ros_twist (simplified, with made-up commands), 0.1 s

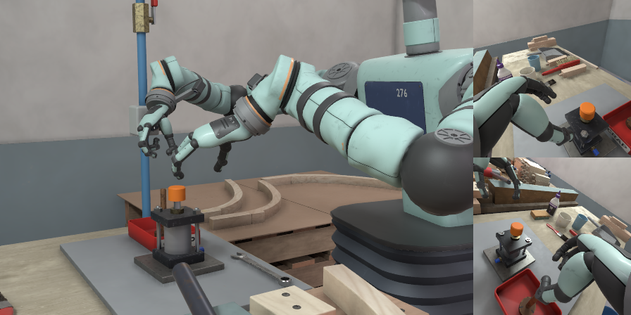R 529 -163 188, -20 28 -94, 81 59 0, 18, tips 14 18 91, 14 61 92, 6 36 62. L 505 44 200, 11 -58 -81, -98 -19 1, 57, tips 13 -5 105, 20 -74 106, 6 -74 105. Base. Camera 705 865 346, -30 -94 -15, -95 31 0

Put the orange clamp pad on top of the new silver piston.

right_twist: {linear: {x: 0.000, y: 0.000, z: 0.000}, angular: {x: 0.00, y: 0.00, z: 0.00}}
right_gripper: {position: 0.018}
right_thumb: {thumb_x: 0.000, thumb_y: 0.000, thumb_z: 0.000}
right_index: {index_x: 0.000, index_y: 0.000, index_z: 0.000}
right_middle: {middle_x: 0.000, middle_y: 0.000, middle_z: 0.000}
left_twist: {linear: {x: -0.081, y: 0.170, z: 0.061}, angular: {x: 0.00, y: -0.02, z: -0.35}}
left_gripper: {position: 0.062}
left_thumb: {thumb_x: 0.002, thumb_y: 0.010, thumb_z: 0.000}
left_index: {index_x: 0.000, index_y: 0.000, index_z: 0.000}
left_middle: {middle_x: 0.000, middle_y: 0.000, middle_z: 0.000}
cmd_vel: {linear: {x: 0.000, y: 0.000}, angular: {z: 0.00}}
